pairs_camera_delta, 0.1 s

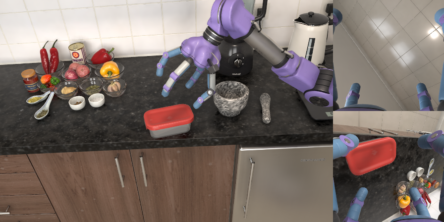R 39 -76 1009, -50 73 47, -72 -65 25, 140, tips 0 -81 179, 79 0 179, 0 79 179, -80 -1 179. L 64 305 255, -45 74 50, 1 -55 83, 195, tips 0 110 179, 110 0 179, 0 -110 179, -110 0 179. Camera 766, -7 -78 -62

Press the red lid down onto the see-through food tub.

R: position x=+2 y=-1 z=-2 rotation rx=-0.3 ry=+0.1 rz=-0.4 grip=+3 thumb thumb_x=+0 thumb_y=-1 thumb_z=+0 index index_x=+2 index_y=+0 index_z=+0 middle middle_x=+0 middle_y=+2 middle_z=+0 ring ring_x=-1 ring_y=+0 ring_z=+0 | L: position x=+0 y=+0 z=+0 rotation rx=-0.1 ry=+0.0 rz=+0.0
